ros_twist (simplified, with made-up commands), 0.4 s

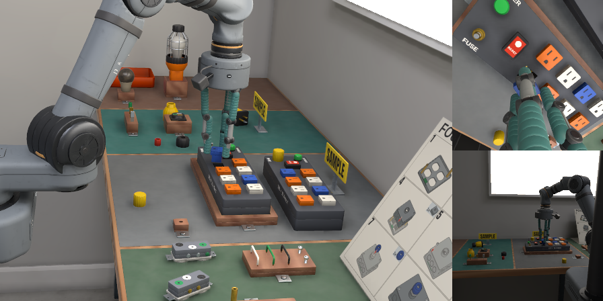R 529 196 912, 0 0 -100, 100 -4 0, 32. Base. Camera 229 -1182 1425, 21 91 -34, 98 -20 7

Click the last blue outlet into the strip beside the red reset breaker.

twist: {linear: {x: 0.012, y: 0.000, z: -0.010}, angular: {x: 0.00, y: 0.00, z: 0.59}}
gripper: {position: 0.021}
cmd_vel: {linear: {x: 0.000, y: 0.000}, angular: {z: 0.000}}
